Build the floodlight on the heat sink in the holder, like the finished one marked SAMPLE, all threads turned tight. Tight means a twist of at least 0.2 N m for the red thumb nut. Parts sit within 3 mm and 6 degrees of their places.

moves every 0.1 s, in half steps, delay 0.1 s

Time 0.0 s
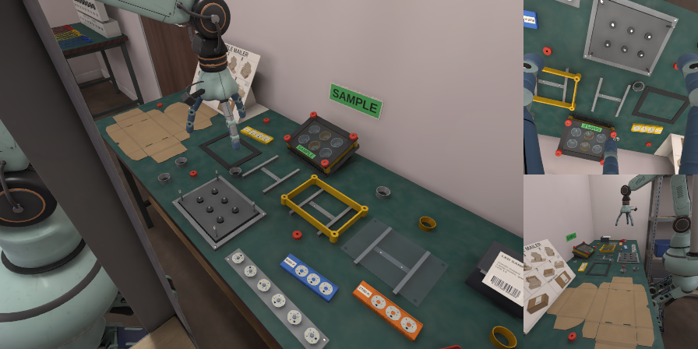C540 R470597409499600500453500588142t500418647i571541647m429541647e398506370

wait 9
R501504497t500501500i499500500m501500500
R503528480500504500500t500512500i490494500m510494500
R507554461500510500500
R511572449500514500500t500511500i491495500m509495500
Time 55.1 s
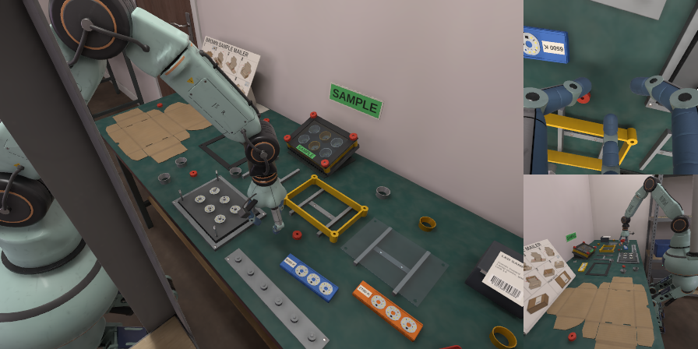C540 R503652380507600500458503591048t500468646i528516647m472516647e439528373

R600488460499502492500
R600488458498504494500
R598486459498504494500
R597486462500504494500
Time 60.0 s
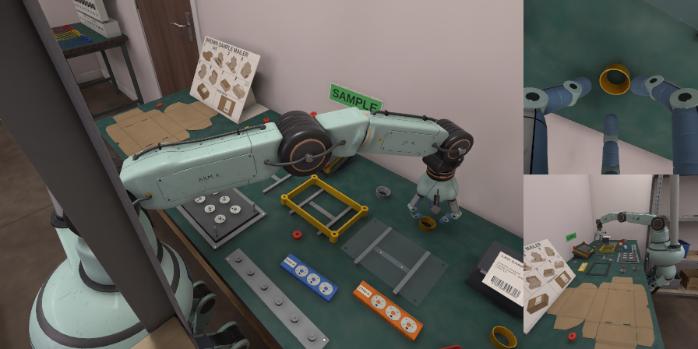C540 R609660391519598502444509582048t500468646i528516647m472516647e514584371

R500534500
R500526500
R500518500
R500510500
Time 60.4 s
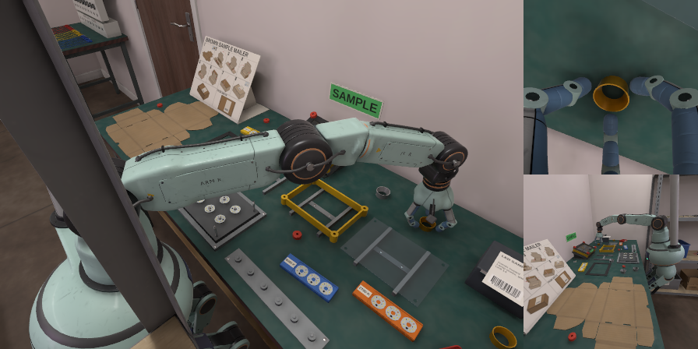C540 R610668391519598502444509582048t500468646i528516647m472516647e515590371

hold
hold
Rt500505500i495497500m505497500
hold
Rm505497500
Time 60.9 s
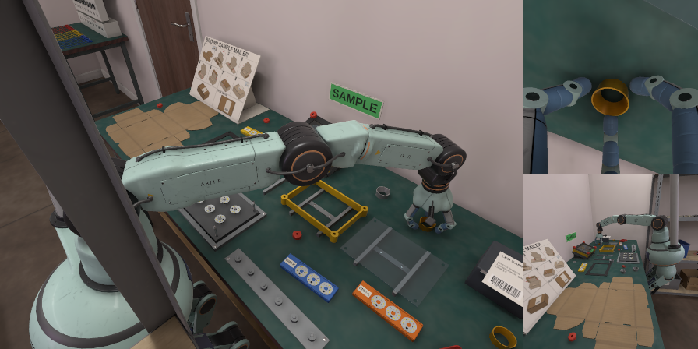C540 R610669391519598502444509582047t500468646i527516647m472516647e515590371

Rt500505500i495497500m505497500
Rt500505500i499500500m501500500
Rt500502499i496498498m504498498
Rt500505497i492495496m509495496
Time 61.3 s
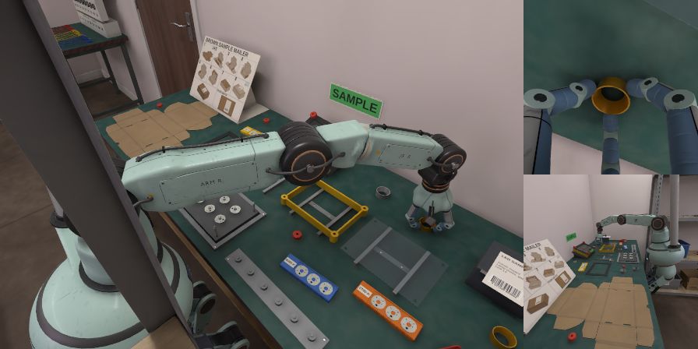C540 R610669391519598502444509582038t500474647i524514647m476514648e515590371

Rt500508496i488492494m513492494
Ri489493495m512493495
Ri489494496
Rm511494496
hold
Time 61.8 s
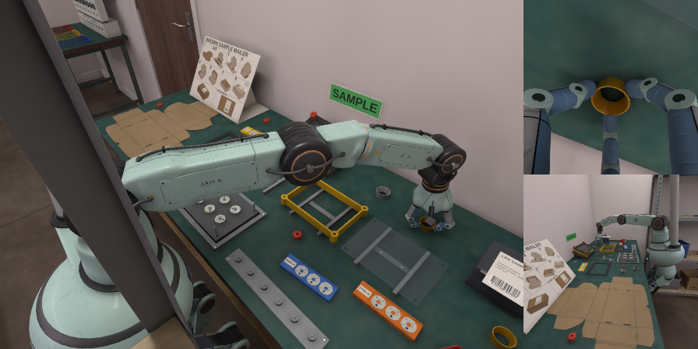C540 R610669391519598502444509582036t500474646i522513646m478512646e515590371

hold
R494470500
R486444503
R460448508
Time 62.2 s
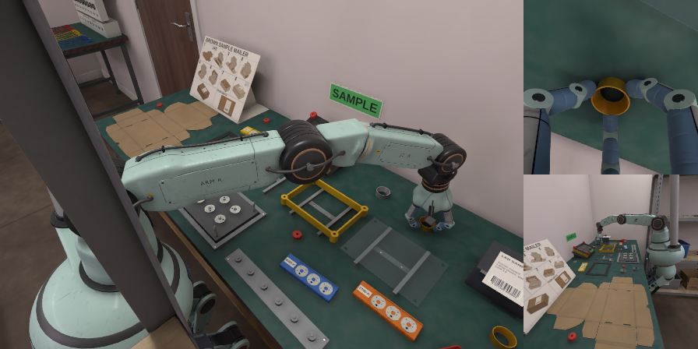C540 R609667391519598502444509582036t500474646i522513646m478512646e514587372

R434468512498502501500
R416476514498504501500
R402482518501504502500
R391486517501504502500
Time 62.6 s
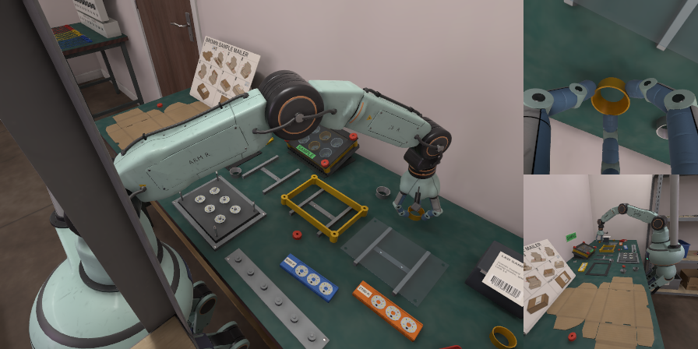C540 R596658393520598501445510583035t500474646i522513646m478512646e507562374

R389490518499504503500
R390490520499504503500
R392490519499504503500
R391490517499504503500
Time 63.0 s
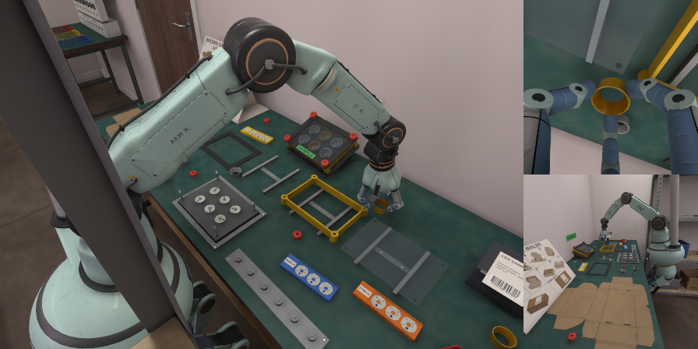C540 R573655397520598501448510585035t500474646i522513646m478512646e494541377

R389488518501504502500
R392488519501506502500
R392490519
R392490519500504504500
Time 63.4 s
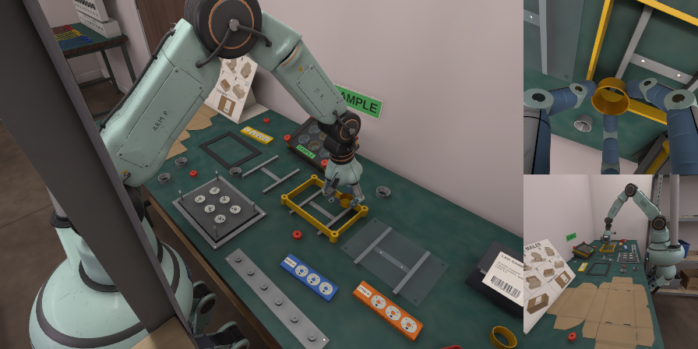C540 R549653401520598500451510587035t500474646i522513646m478512646e480528379

R392488519500504504500
R392488519501504502500
R392488519501504502500
R392488519499506503500
